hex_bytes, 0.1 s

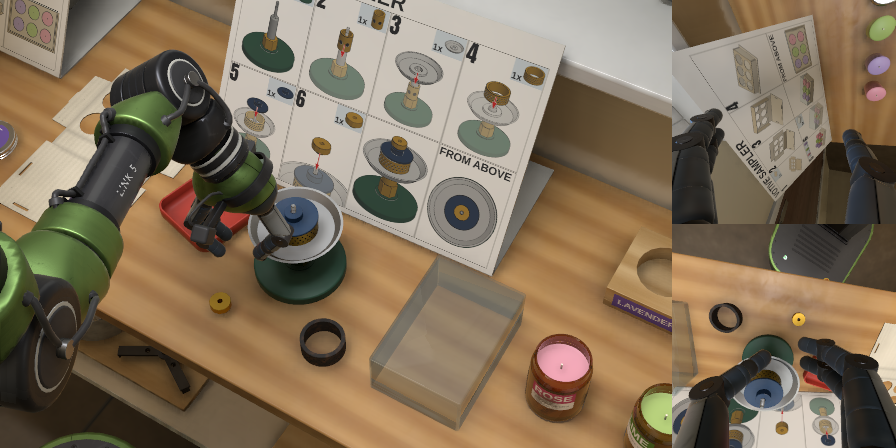R -153 1024 740, -5 100 2, -95 -6 31, 30, tips 0 -23 144, 12 23 146, -12 24 146. L -545 874 1200, 8 89 44, -79 33 -51, 126, tips 0 75 145, 12 -74 147, -12 -74 147. Base. Camera 1154, -4 80 60, 100 4 0

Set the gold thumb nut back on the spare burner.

8348418AE7DC7EA9A8B6980080080080080D806800800800800800800800800800000800800800800800800800800800800800800
